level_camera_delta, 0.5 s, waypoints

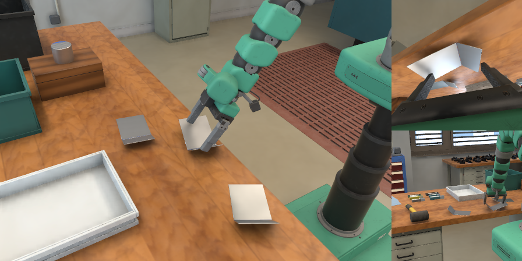R 26 510 661, -50 85 -16, 30 -1 -95, 110. Camera 555, 2 61 79, 100 -4 0

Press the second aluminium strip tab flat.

R496528496501500499501
